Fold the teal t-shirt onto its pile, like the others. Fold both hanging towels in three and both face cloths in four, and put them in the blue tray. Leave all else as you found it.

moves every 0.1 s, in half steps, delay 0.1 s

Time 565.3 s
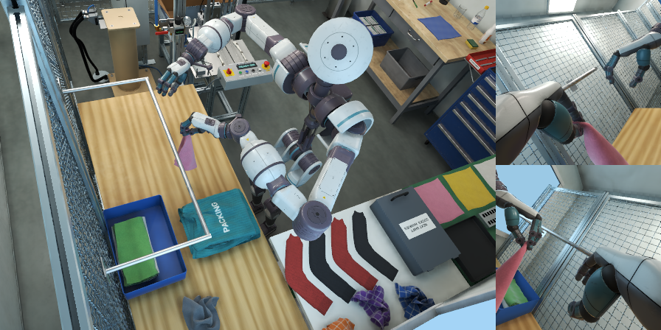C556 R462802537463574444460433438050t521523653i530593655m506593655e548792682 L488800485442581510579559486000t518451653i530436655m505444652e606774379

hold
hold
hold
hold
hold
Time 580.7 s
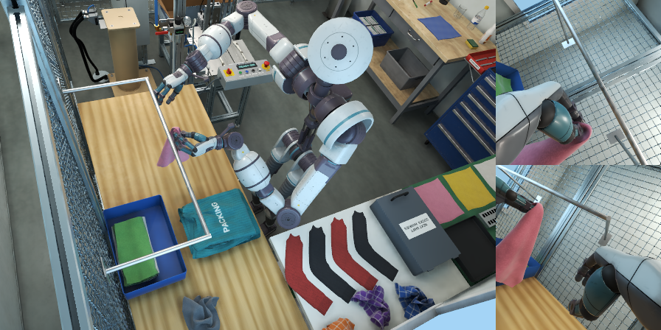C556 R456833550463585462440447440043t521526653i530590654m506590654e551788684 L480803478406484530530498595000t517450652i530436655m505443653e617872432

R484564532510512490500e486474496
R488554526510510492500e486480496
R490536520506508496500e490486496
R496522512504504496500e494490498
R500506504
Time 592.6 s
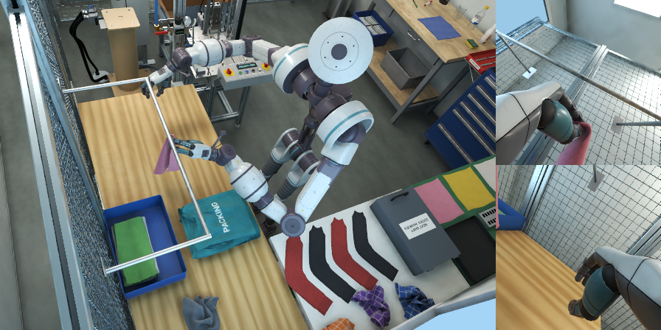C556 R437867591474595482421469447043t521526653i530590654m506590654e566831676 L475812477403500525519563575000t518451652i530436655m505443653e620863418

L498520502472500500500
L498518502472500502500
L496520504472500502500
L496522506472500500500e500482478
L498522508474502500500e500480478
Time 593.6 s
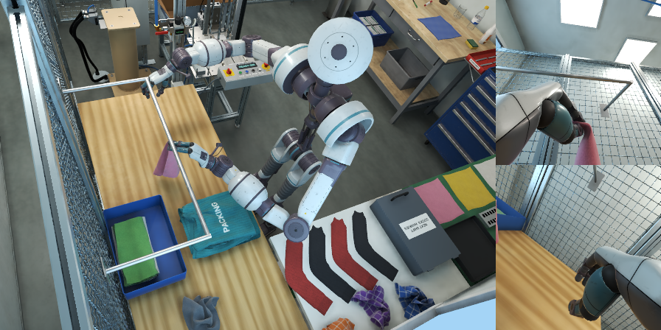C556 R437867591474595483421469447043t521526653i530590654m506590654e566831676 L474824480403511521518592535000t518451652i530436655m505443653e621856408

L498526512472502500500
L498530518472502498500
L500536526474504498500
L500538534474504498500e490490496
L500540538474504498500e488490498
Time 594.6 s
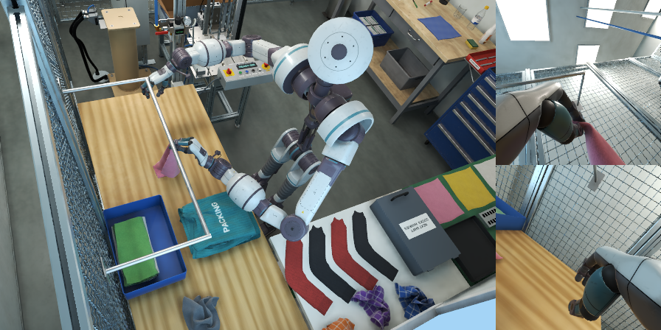C556 R437867591474595483421469447043t521526653i530590654m506590654e566831676 L474843496404523516521597488000t518451653i530436655m505443653e617853407

L501538542476506496500
L503536542476506496500e482492502
L504538540476508496500
L504538540476508496500
L504538540476508496500
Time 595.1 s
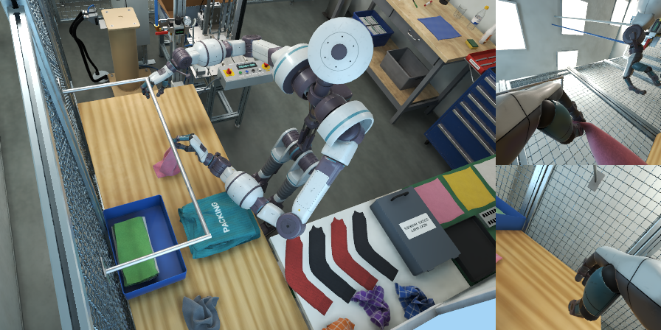C556 R437867591474595483421469447043t521526653i530590654m506590654e566831676 L474854507406529515523591466000t519451653i531436655m505444652e613852409

L505536542476508496500
L503534542476508496500
L503536544478508496500
L505536542478508498500e474492508
L506528534482506498500e476490506
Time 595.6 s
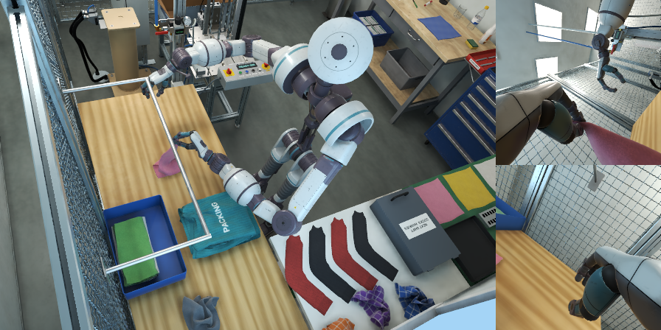C556 R437867591474595483421469447043t521526653i530590654m506590654e566831676 L475864518407535514522581446000t519450652i531436655m505444653e608852411

L502518524488504498500
L500508512494502498500
L502506504
hold
hold
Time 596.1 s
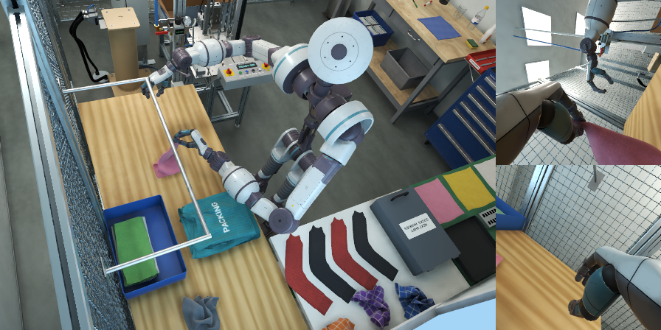C556 R437867591474595483421469447043t521526653i530590654m506590654e566831676 L476868523408537513522576439000t519450652i531436655m505444653e605850412

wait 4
L500490496496500500500
L498476490494500500500
L498462484490502500500
L498454480488502502500e484448464
L498446478488502502500
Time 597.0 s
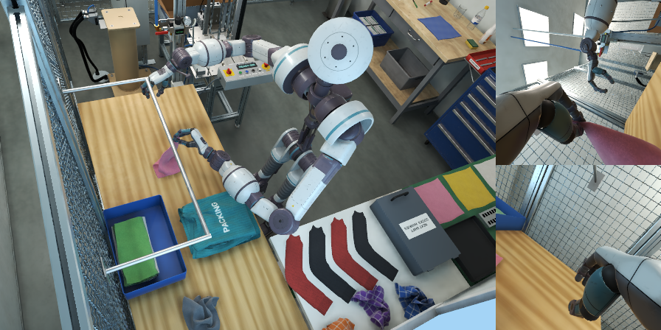C556 R437867591474595482421469447043t521526653i530590654m506590654e566831676 L476863521408538512522573436000t519450652i531436655m505444653e604846409

L498446478488502500500
L498448478488502500500
L496446478488502502500e480432466
L496446478490502502500e482430468
L496446478492502500500e484430470
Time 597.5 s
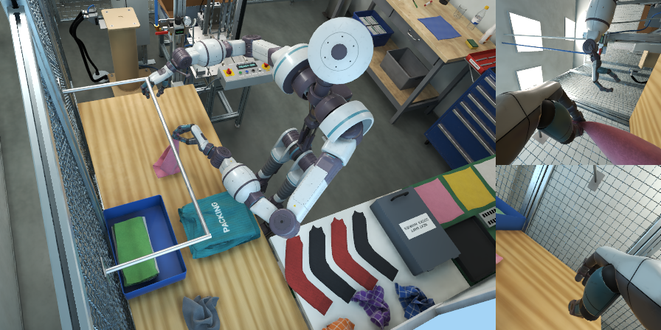C556 R437867591474595483421469447043t521526653i530590654m506590654e566831676 L475849515408538509520566428000t519450652i531436655m505443653e599830400

L498446480492500500500e486432472
L498448480492500500500e486432474
L498446480492500500500e488430476
L498446480492500500500e490430478
L498446482492500500500e492430482
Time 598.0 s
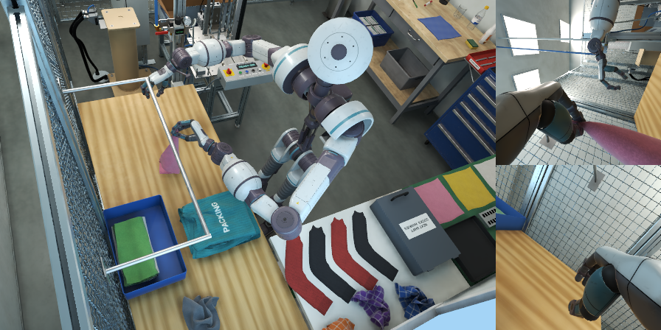C556 R437867591474595483421469447043t521526653i530590654m506590654e566831676 L475835510408538507519561423000t519450652i531436655m505443653e596812392

L498446482492500500500e492430484
L496444482494498502500e496434486
L498446484496498502500e498442488
L498444484496498502500e498444488
L498448484496496502500e500446490
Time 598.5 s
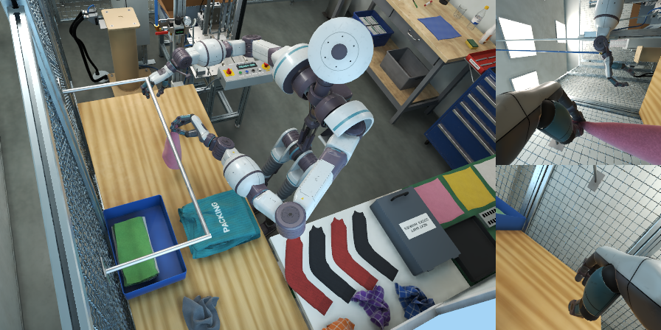C556 R437867591474595482421469447043t521526653i530590654m506590654e566831676 L474821505407537504519556419000t519450652i531436655m505443653e595795388

L498446486496496502500e500448492
L498444488496498502500e502448492
L498458488498498502500e502458494
L500468492498498502500
L500482496
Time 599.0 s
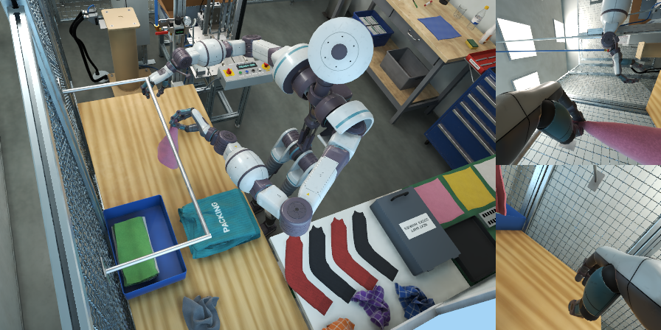C556 R437867591474595483421469447043t521526653i530590654m506590654e566831676 L474808501406535501520554418000t519450652i531436655m505443653e595782386

hold
hold
L500498500
L500498500
hold
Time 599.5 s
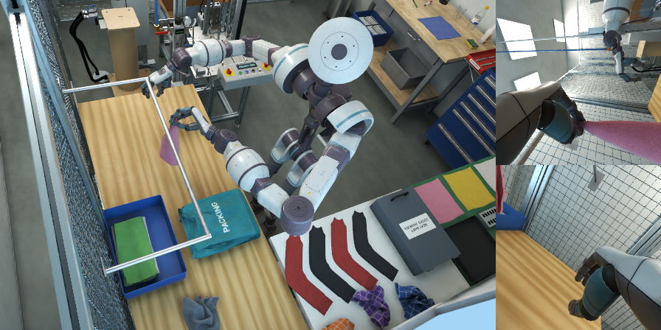C556 R437867591474595483421469447043t521526653i530590654m506590654e566831676 L474805501406535500520553418000t519450652i531436655m505443653e595780386

hold
hold
hold
hold
hold
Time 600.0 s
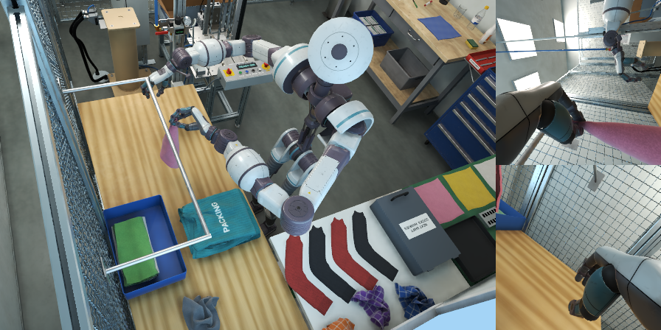C556 R437867591474595483421469447043t521526653i530590654m506590654e566831676 L474805501406535500520553418000t519450652i531436655m505443653e595780386

hold
hold
hold
hold
hold
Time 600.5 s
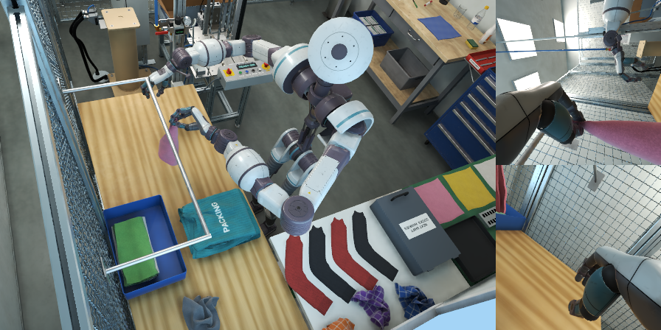C556 R437867591474595483421469447043t521526653i530590654m506590654e566831676 L474805501406535500520553418000t519450652i531436655m505443653e595780386

hold
hold
hold
hold
hold
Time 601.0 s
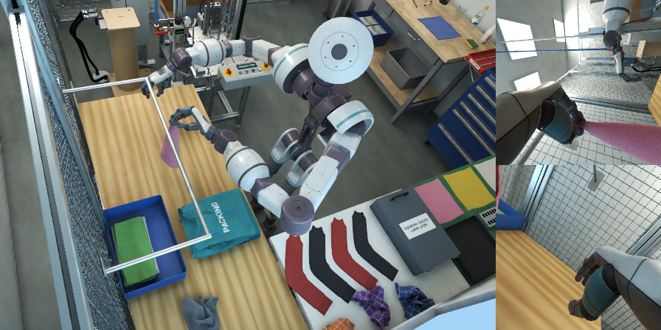C556 R437867591474595483421469447043t521526653i530590654m506590654e566831676 L474805501406535500520553418000t519450652i531436655m505443653e595780386

hold
hold
hold
hold
hold
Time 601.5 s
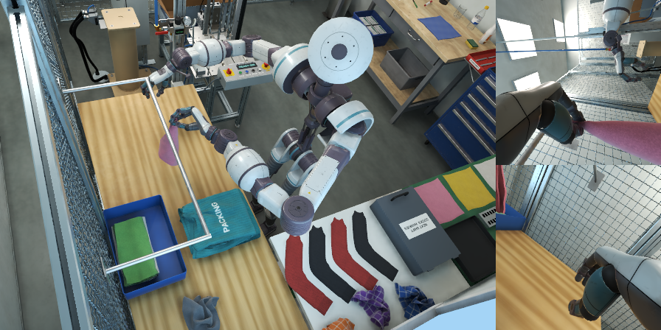C556 R437867591474595483421469447043t521526653i530590654m506590654e566831676 L474805501406535500520553418000t519450652i531436655m505443653e595780386

hold
hold
hold
hold
hold
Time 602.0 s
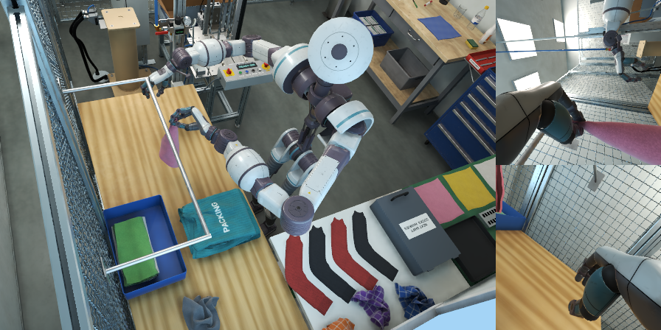C556 R437867591474595483421469447043t521526653i530590654m506590654e566831676 L474805501406535500520553418000t519450652i531436655m505443653e595780386

hold
hold
hold
hold
hold
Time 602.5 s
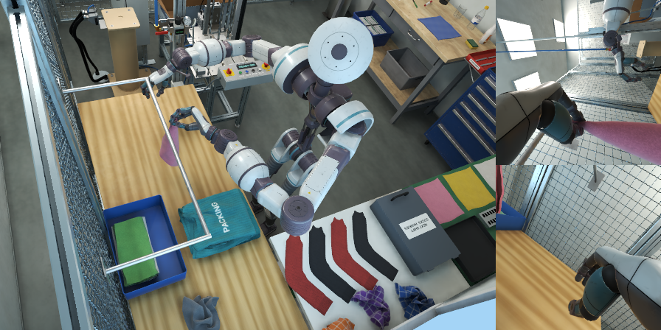C556 R437867591474595483421469447043t521526653i530590654m506590654e566831676 L474805501406535500520553418000t519450652i531436655m505443653e595780386

hold
hold
hold
hold
hold
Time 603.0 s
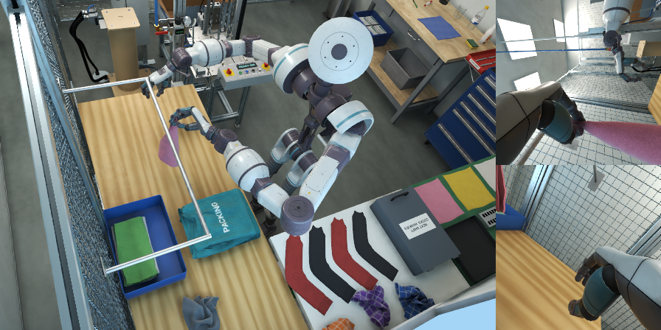C556 R437867591474595483421469447043t521526653i530590654m506590654e566831676 L474805501406535500520553418000t519450652i531436655m505443653e595780386

hold
hold
hold
hold
hold
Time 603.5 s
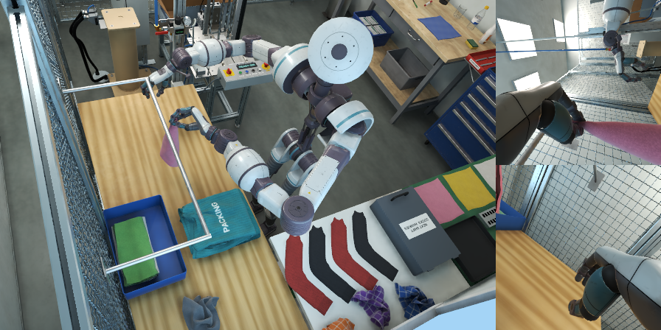C556 R437867591474595483421469447043t521526653i530590654m506590654e566831676 L474805501406535500520553418000t519450652i531436655m505443653e595780386

hold
hold
hold
hold
hold
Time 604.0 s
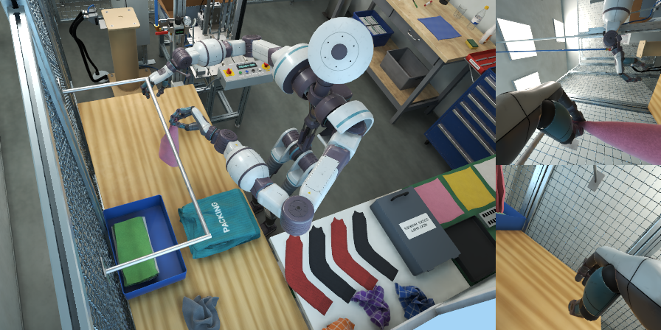C556 R437867591474595483421469447043t521526653i530590654m506590654e566831676 L474805501406535500520553418000t519450652i531436655m505443653e595780386

hold
hold
hold
hold
hold
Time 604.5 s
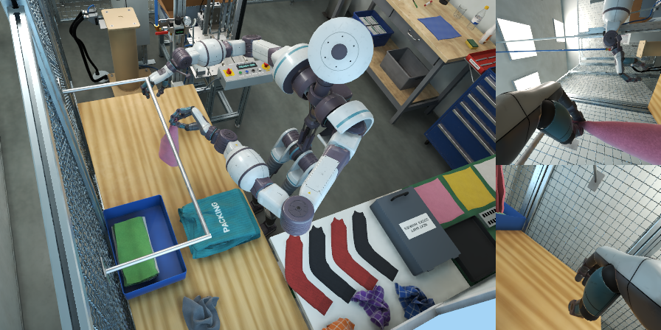C556 R437867591474595483421469447043t521526653i530590654m506590654e566831676 L474805501406535500520553418000t519450652i531436655m505443653e595780386

hold
hold
hold
hold
hold
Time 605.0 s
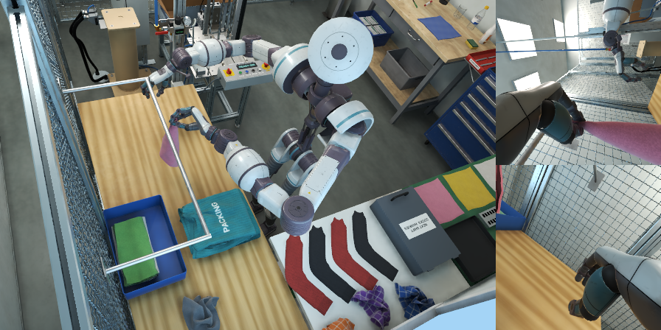C556 R437867591474595483421469447043t521526653i530590654m506590654e566831676 L474805501406535500520553418000t519450652i531436655m505443653e595780386

hold
hold
hold
hold
hold
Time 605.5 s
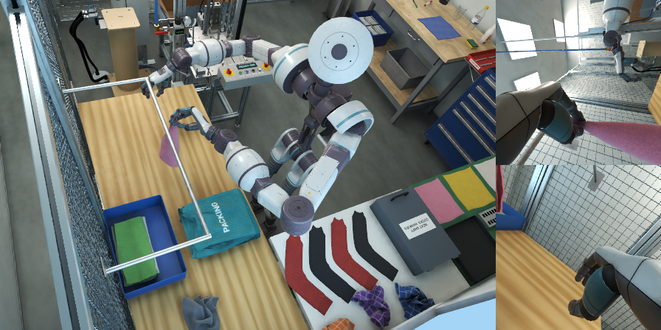C556 R437867591474595483421469447043t521526653i530590654m506590654e566831676 L474805501406535500520553418000t519450652i531436655m505443653e595780386

hold
hold
hold
hold
hold
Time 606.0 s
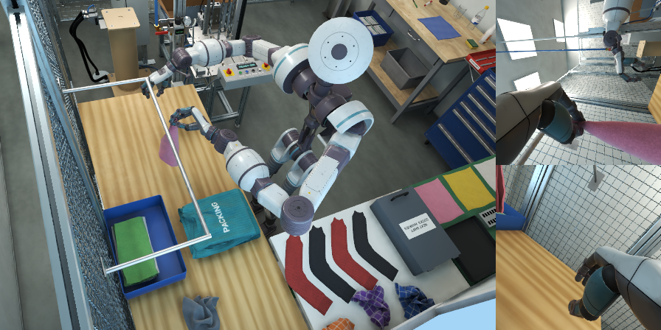C556 R437867591474595483421469447043t521526653i530590654m506590654e566831676 L474805501406535500520553418000t519450652i531436655m505443653e595780386

hold
hold
hold
hold
hold
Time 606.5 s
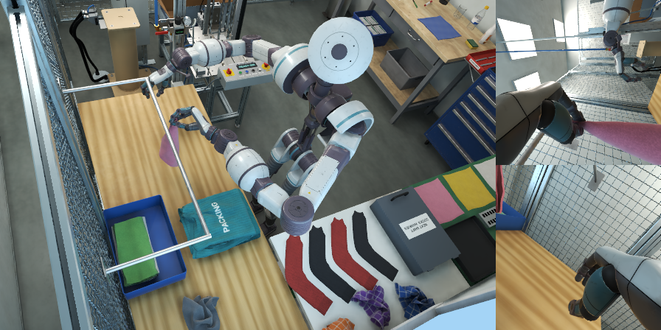C556 R437867591474595483421469447043t521526653i530590654m506590654e566831676 L474805501406535500520553418000t519450652i531436655m505443653e595780386

hold
hold
hold
L500500500496502502500
L500502498490504504500
L500502496484506506500
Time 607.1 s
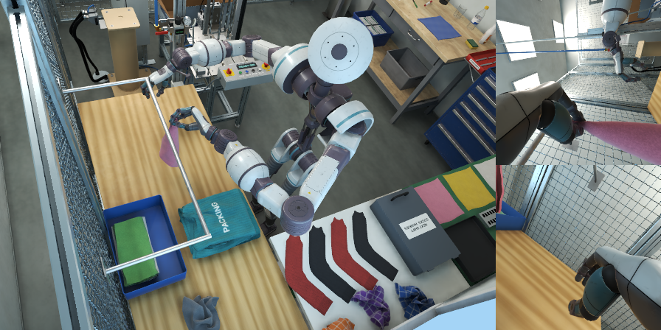C556 R437867591474595483421469447043t521526653i530590654m506590654e566831676 L474805501406534500519552417000t519450652i531436655m505443653e595780386

L502502496480506508500
L502502496478508508500
L502502496478508508500
L502502496478508508500
L502502496478508508500
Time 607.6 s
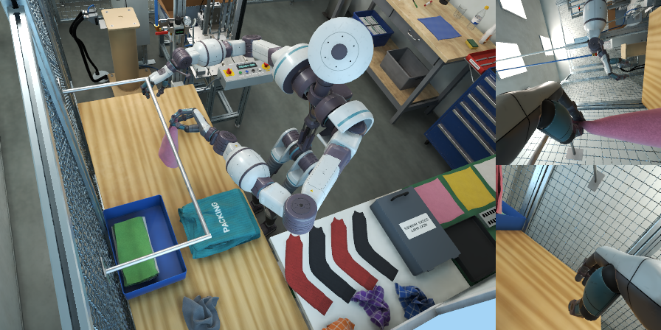C556 R437867591474595483421469447043t521526653i530590654m506590654e566831676 L474806500404527500510536407000t519450652i531436655m505443653e596775385

L500502496478508508500
L500504496478508506500e496458504
L500502496478508506500
L500502496476508506500
L502502498476508506500
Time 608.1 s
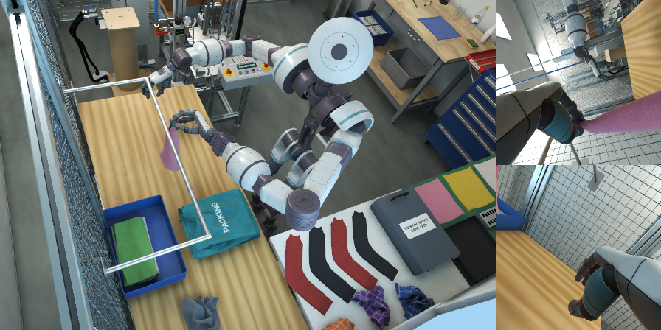C556 R437867591474595483421469447043t521526653i530590654m506590654e566831676 L474806499402520502501517401000t519450652i532436655m505443653e596766385

L502500498478508508500
L500502496478508508500
L500504496478508506500
L500500498478508506500
L500502498478508506500
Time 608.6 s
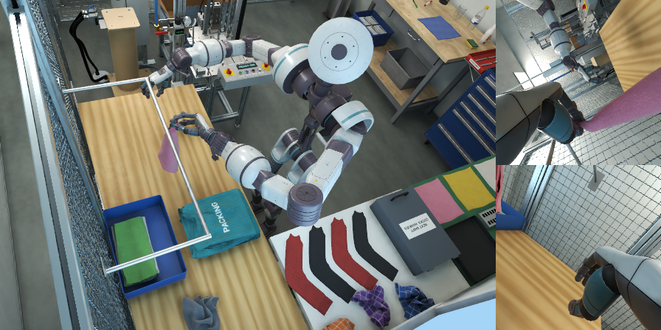C556 R437867591474595483421469447043t521526653i530590654m506590654e566831676 L475806498401514506493496400000t519450652i532436655m505443653e595758386

L500504498478508508500
L500502498478508508500
L500500498476506508500
L500500498476506508500
L500502498478504508500
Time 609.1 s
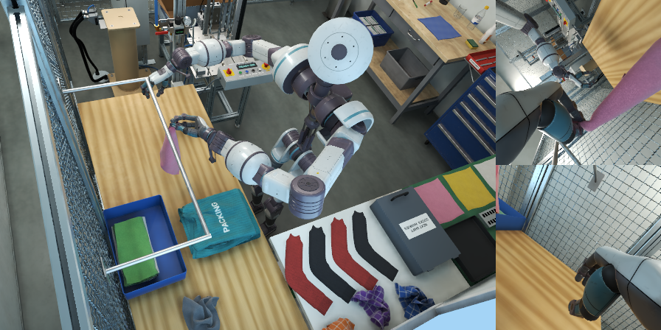C556 R437867591474595483421469447043t521526653i530590654m506590654e566831676 L475806498401508510488474404000t519450652i532436655m505443653e594749389

L500504500478502510500
L500500500478500512500
L500504500478500512500e484438536
L500504500478502510500
L500500500478502510500
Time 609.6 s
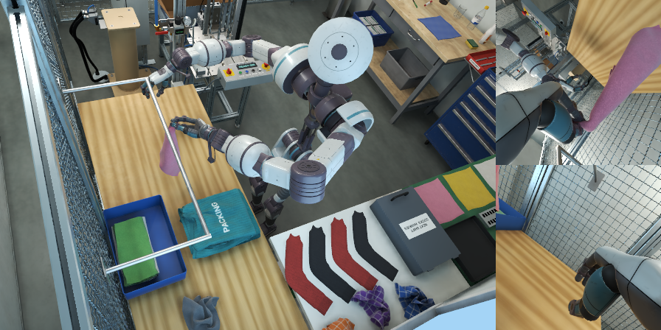C556 R437867591474595483421469447043t521526653i530590654m506590654e566831676 L475807498401500512490454412000t519450652i532436655m505443653e591735396

L500500498486500506500
hold
R500500500
hold
hold
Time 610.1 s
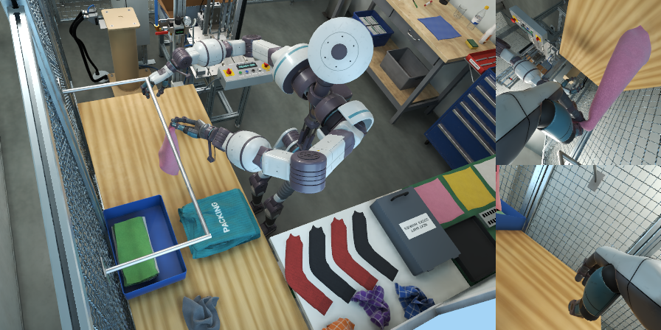C556 R437867591474595483421469447043t521526653i530590654m506590654e566831676 L475807498401498512491447416000t519450652i532436655m505443653e589728400

hold
hold
L500500500490500506500
L500502500482502510500
L500502502478502512500
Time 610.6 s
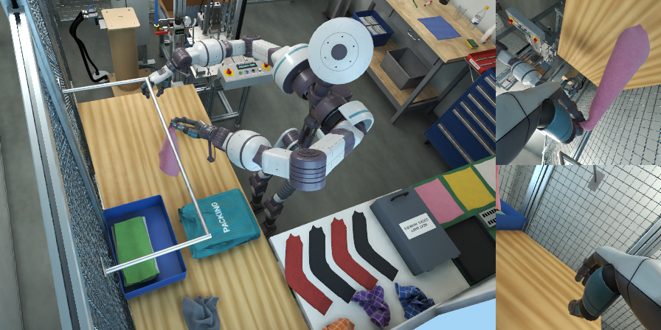C556 R437867591474595483421469447043t521526653i530590654m506590654e566830676 L475807498401496513492443418000t519450652i532436655m505443653e589727402

L498504500478502512500
L500502498476502512500
L500502498478500512500
L500500500478500512500e488474532
L500504500478502510500e490488520
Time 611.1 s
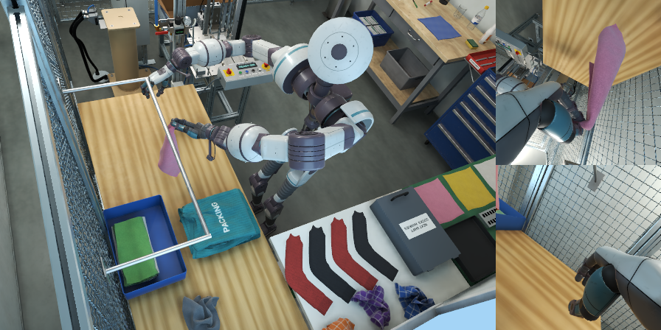C556 R437867591474595483421469447043t521526653i530590654m506590654e566830676 L475808498402488516498427431000t519450652i532436655m505443653e585716412

L500504498478502510500e492490516
L500500498478502512500e492490518
L500500500478500512500e492492516
L500502500478500512500e490496514
L500502500482502510500
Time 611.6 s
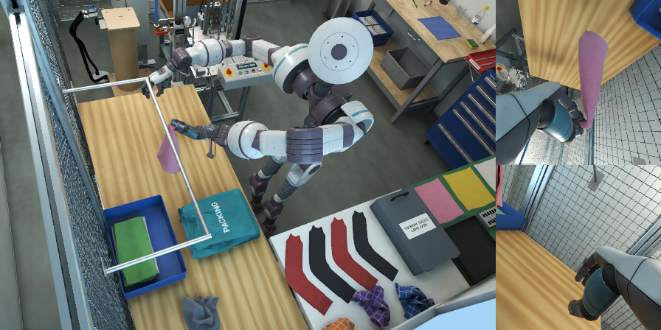C556 R437867591474595483421469447043t521526653i530590654m506590654e566830676 L475808498404481521505415448000t519450652i532436655m505443653e583714416

L500502500488500506500e494496510
L500498500494500504500
L500500500t506470487
hold
hold
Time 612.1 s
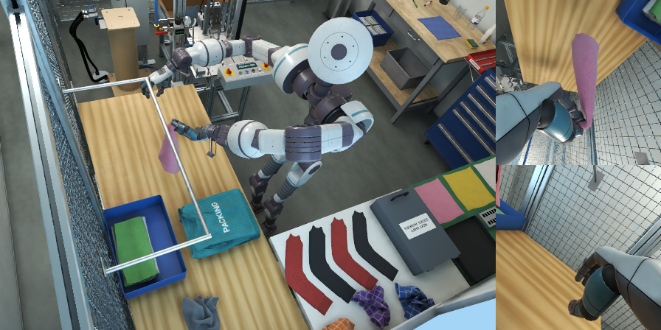C556 R437867591474595483421469447043t521526653i530590654m506590654e566830676 L475808498405479523509411455000t519450652i532436655m505443653e582714417

hold
hold
hold
hold
hold
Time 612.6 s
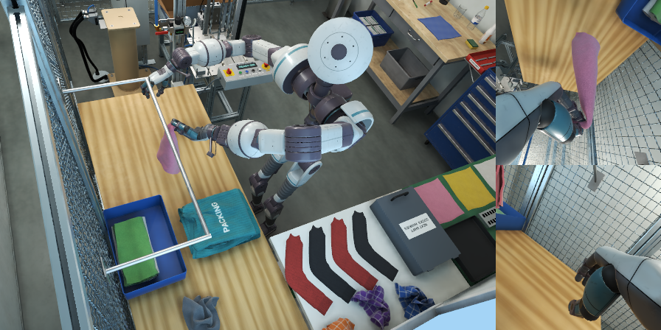C556 R437867591474595483421469447043t521526653i530590654m506590654e566831676 L475808498405479523509411454000t519449652i532436655m505443653e582714417

hold
hold
hold
hold
hold
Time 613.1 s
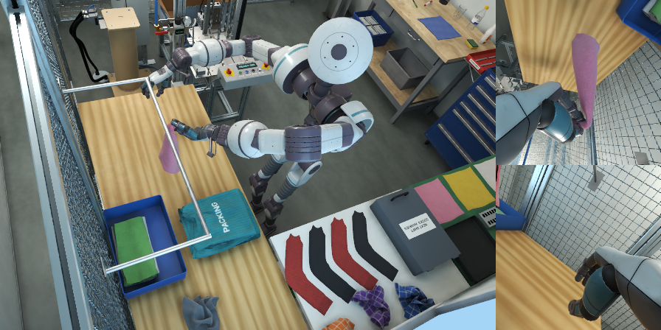C556 R437867591474595483421469447043t521526653i530590654m506590654e566831676 L475808498405479523509411454000t519449652i532436655m505443653e582714417

hold
hold
hold
hold
hold
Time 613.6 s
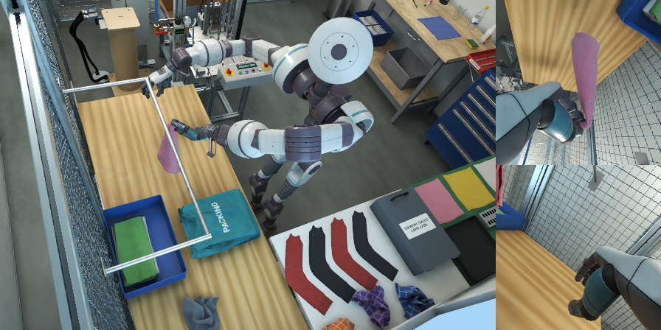C556 R437867591474595483421469447043t521526653i530590654m506590654e566831676 L475808498405479523509411454000t519449652i532436655m505443653e582714417

hold
hold
hold
R502498494494500496500t500503500i500498500m500498500
R504496488488502494500t500501500i500501500m500501500
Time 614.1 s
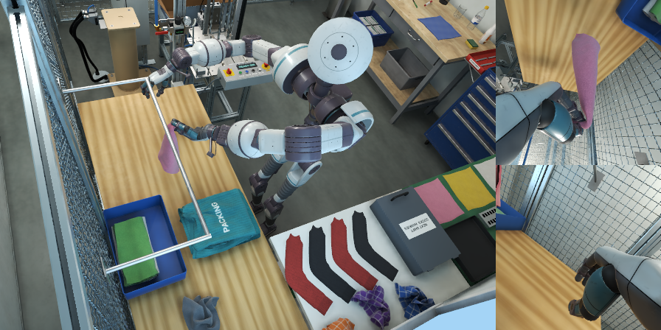C556 R437867591474595482421469447043t521526653i530590654m506590654e566831676 L475808498405479523509411454000t519449652i532436655m505443653e582714417

R508494480478504490500t500509499i500496500m500498500
R510494474472504486500t500501500i500499500m500499500
R510492472470504484500m500499500
R512492470470504484500t501508498i500495499m500497499
R512496470468506486500t499500500i500499500m500499500
